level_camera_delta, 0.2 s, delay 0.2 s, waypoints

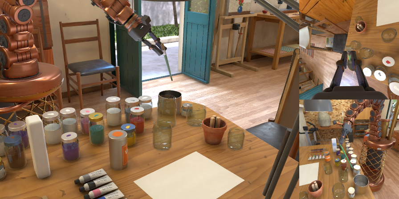R 42 258 1098, 72 69 -4, -58 58 -57, 11. Camera 593, 0 39 92, 100 0 0

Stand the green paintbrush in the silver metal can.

R511493555470481502489
